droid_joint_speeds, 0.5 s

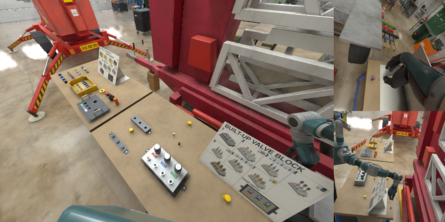R joints 94 67 -125 73 84 -94 155, 418 -550 171, 1 0 -100, -85 -53 -1, 21, tips 15 29 124, 24 65 125, 6 64 125, -10 40 66, -21 39 59. Torso joints 868. Base. Camera 130 8 736, 64 13 -76, 19 -98 0

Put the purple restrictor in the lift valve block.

[-0.17, -0.08, 0.02, -0.10, 0.03, 0.14, 0.02, 0.78, 0.000, 0.000, 0.000, 0.000, 0.000, 0.000, 0.000, 0.000, 0.000, 0.000, 0.000, 0.000, 0.000, 0.000, 0.000, 0.000, 0.000, 0.000, 0.000]
